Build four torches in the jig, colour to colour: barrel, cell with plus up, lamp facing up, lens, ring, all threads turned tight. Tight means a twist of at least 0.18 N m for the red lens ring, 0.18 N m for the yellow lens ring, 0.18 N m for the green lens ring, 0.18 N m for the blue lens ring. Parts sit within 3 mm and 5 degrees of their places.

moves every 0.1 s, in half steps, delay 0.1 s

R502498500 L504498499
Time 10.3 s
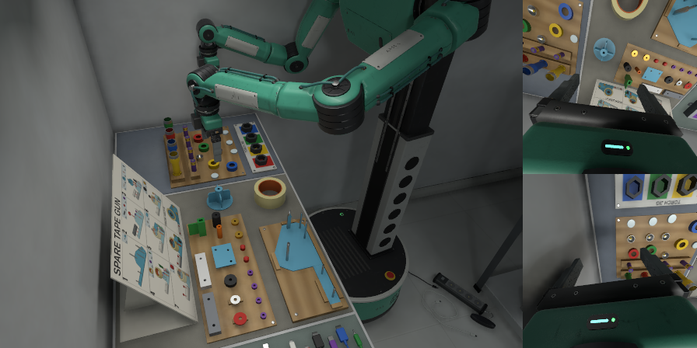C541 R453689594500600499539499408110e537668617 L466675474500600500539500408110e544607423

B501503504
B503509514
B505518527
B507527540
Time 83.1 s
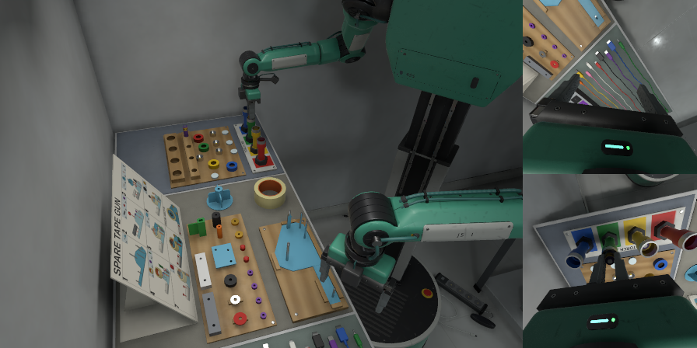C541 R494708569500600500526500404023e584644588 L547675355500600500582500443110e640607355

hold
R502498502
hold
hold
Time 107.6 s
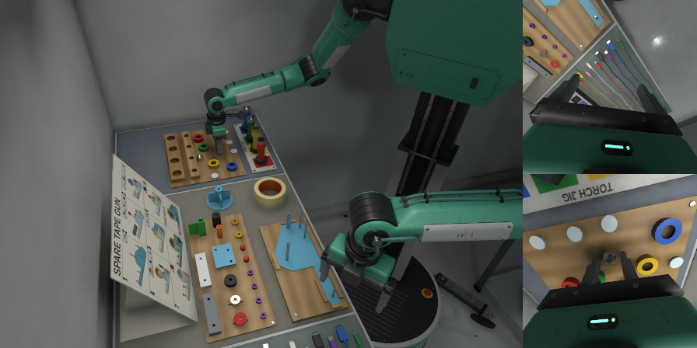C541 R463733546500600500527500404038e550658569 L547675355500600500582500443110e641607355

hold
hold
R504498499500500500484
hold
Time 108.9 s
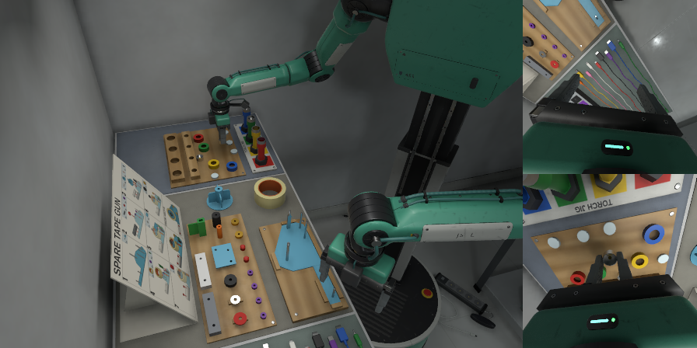C541 R470716546500600500526500404026e560655576 L547675355500600500582500443110e641607355

R591438514
R593448514
R587466511
R574482511
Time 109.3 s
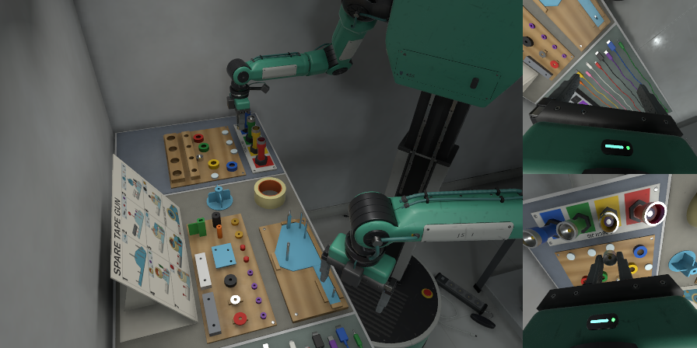C541 R489703549499600500526500404026e578650582 L548675355500600500582500443110e641607355

R550500509
R529512506
R514514502
R506508501
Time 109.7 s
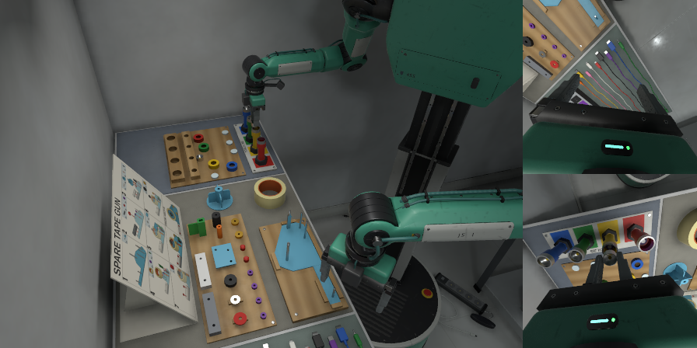C541 R499704550500600500526500404026e585649582 L548675355500600500582500443110e640607355

R502502500
hold
hold
hold
R504498501
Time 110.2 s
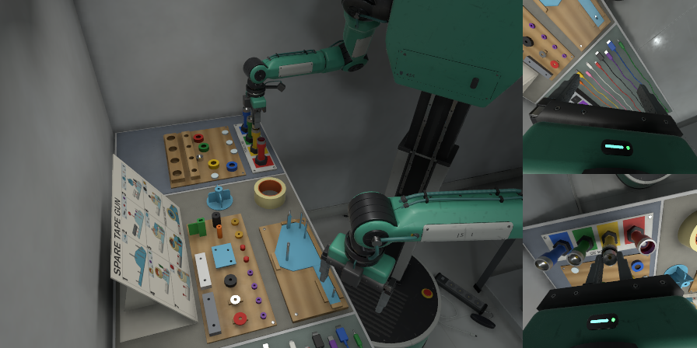C541 R499705550500600500526500404026e586649582 L547675355500600500582500443110e640607355

R504500501
R504502501
R504506501
R502508502
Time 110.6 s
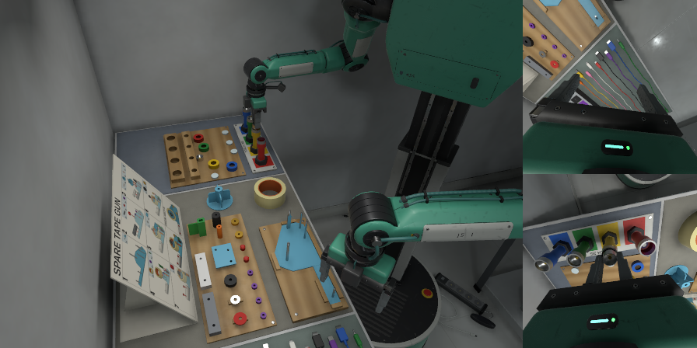C541 R499706550500600500526500404026e586649582 L547675355500600500582500443110e640607355

R502510502
R502510502500500500510
R504504501500498500509
hold
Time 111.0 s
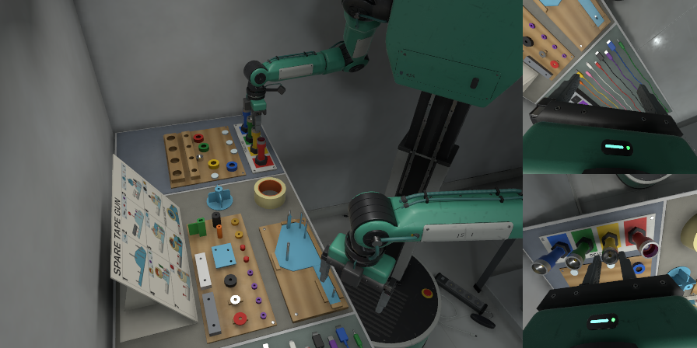C541 R499708551500600500527500404035e586650582 L547675355500600500582500443110e640607355

R502498500500500500500
hold
hold
hold
R500474500
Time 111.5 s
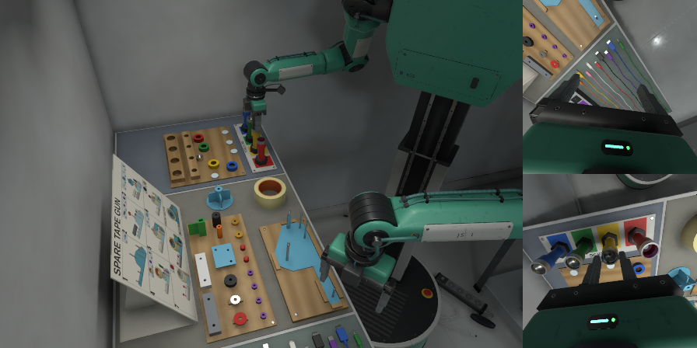C541 R499708551500600500527500404035e586650582 L547675355500600500582500443110e640607355

R489452496500500500503
R460456488
R432478478
R415504475
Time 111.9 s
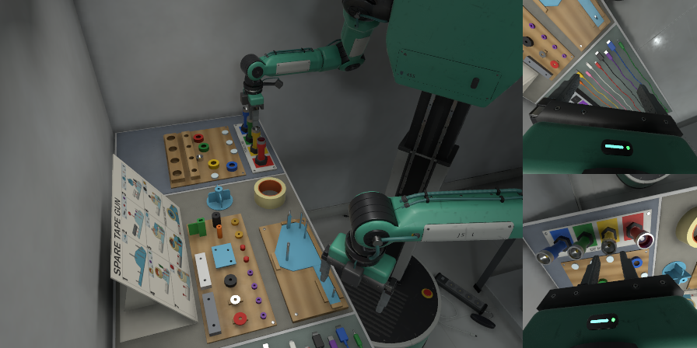C541 R493700549500600500527500404038e575650582 L548675355500600500582500443110e640607355

R413526475
R417540476
R419544476500500502500
R421546476
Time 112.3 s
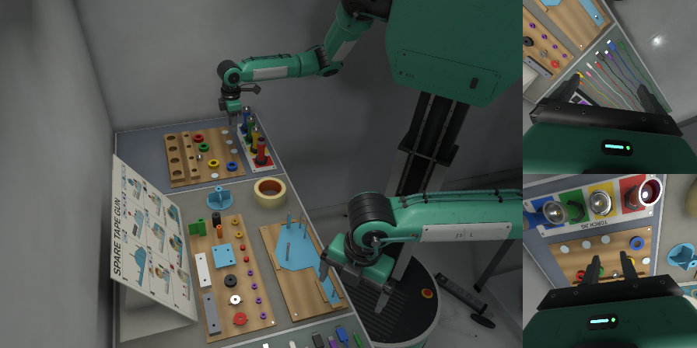C541 R471709542501600500527500404038e557654576 L547675355500600500582500443110e641607355

R422548478
R422550478500502502500
R426550479
R441546483500500502500
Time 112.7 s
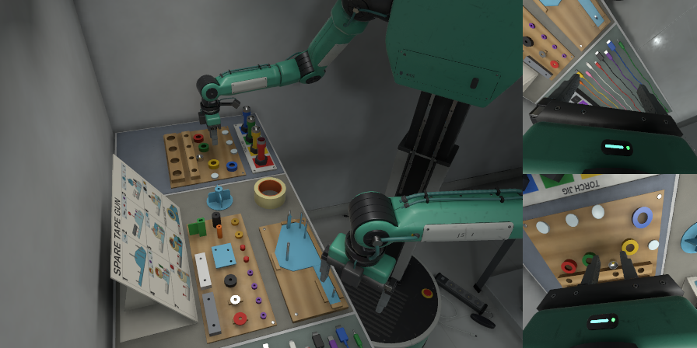C541 R455719538501600500526500403038e540656566 L547675355500600500582500443110e641607355

R456538489
R472528492
R487520496
R498512498
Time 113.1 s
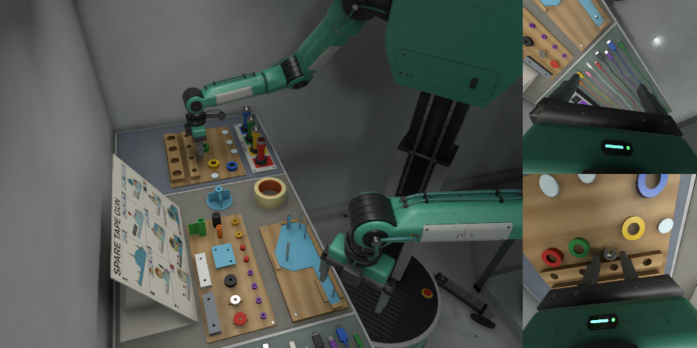C541 R446728535501600500527500404038e533656561 L547675355500600500582500443110e641607355

R500506500
hold
hold
hold
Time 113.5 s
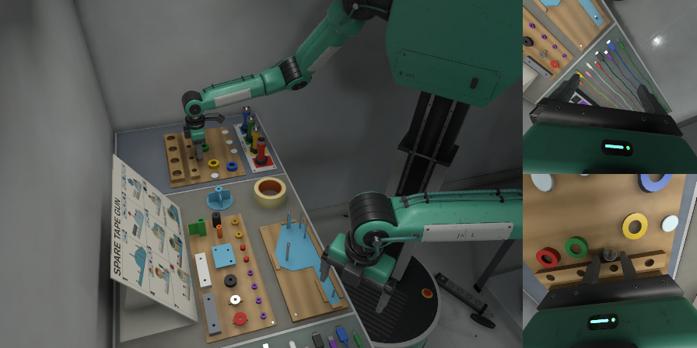C541 R446730535500600500527500404038e533657560 L547675355500600500582500443110e641607355

hold
hold
R504496501
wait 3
R502510500
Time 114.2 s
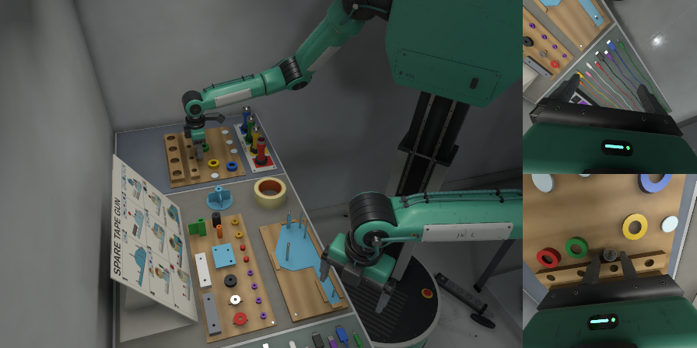C541 R446729535500600500527500404038e533657560 L547675355500600500582500443110e641607355

R502520500
R504518499
R502510500
R502504502
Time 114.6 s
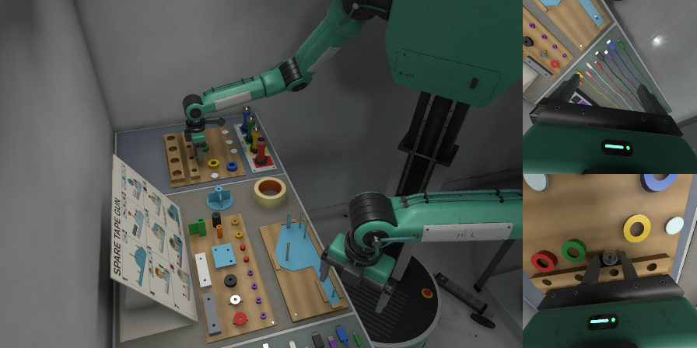C541 R446734535500600500527500404038e533657559 L547675355500600500582500443110e641607355

hold
hold
R502496500500500500484
hold
